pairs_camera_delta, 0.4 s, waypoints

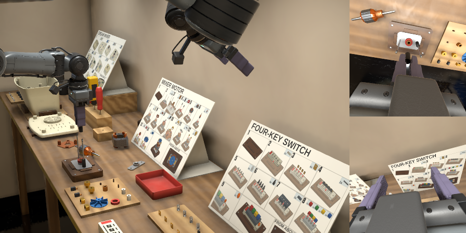R 154 -134 1189, 66 51 56, 42 37 -83, 94. L -334 19 1672, 0 95 31, 45 28 -85, 12. Base. Camera 720, 0 -95 -31

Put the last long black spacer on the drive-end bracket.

R: position x=+0 y=+1 z=+0 | L: position x=-20 y=+1 z=+22 rotation rx=+0.0 ry=+0.1 rz=-0.3 grip=-12 | base forward=+0 left=-1 turn_left=+0.1
